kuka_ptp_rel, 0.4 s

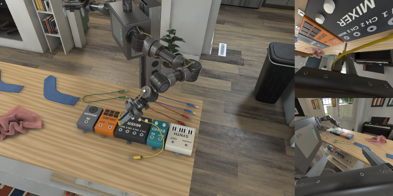R joints 52 64 -5 131 -58 43 -96, 369 -223 317, 3 95 -30, 98 4 20, 110. L joints 100 119 -89 112 -50 5 83, 355 670 123, 77 0 -64, 2 100 2, 12. Torso joints 648. Base. Camera 541 1407 1058, -29 -64 -71, -91 41 0

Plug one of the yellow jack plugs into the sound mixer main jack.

R: PTP_REL {A1 -0.06, A2 0.01, A3 0.03, A4 0.01, A5 0.01, A6 0.00, A7 -0.02}
L: PTP_REL {A1 0.51, A2 0.03, A3 -1.18, A4 0.25, A5 0.43, A6 -1.00, A7 1.02}
L: GRIP(0.0)
